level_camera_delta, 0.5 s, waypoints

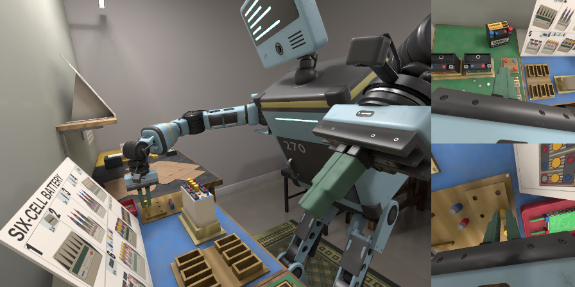R -299 365 713, 0 100 0, -89 0 -45, 12. L 97 124 207, -70 70 -15, -21 0 98, 0. Base. Camera 408, -2 22 98, 100 10 0

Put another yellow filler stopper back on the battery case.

R501443499500500500488 L500500500500500500501 B500500500
